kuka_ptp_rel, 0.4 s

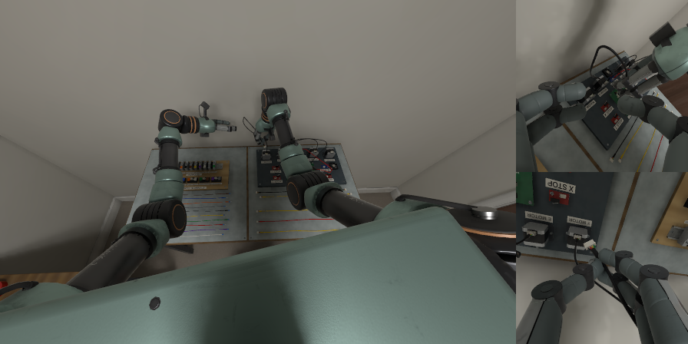R joints 36 -8 71 0 -100 -91, 625 -149 211, 13 12 -98, -10 99 11, 0, tips 0 -7 147, 12 5 148, -12 1 147. L joints 36 -8 63 52 -78 48, 657 -26 290, 23 -85 -47, -77 -45 44, 29, tips 0 23 130, 12 -23 130, -12 -23 131. Torso joints 889. Base. Camera 122 -15 812, 49 -11 -86, -22 -98 0

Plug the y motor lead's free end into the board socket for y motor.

R: PTP_REL {A1 0.31, A2 -0.21, A3 1.65, A4 -0.18, A5 -1.91, A6 0.09}
R: GRIP(0.5)
L: PTP_REL {A1 -8.49, A2 2.89, A3 15.80, A4 -4.17, A5 -5.15, A6 -1.77}
L: GRIP(28.9)
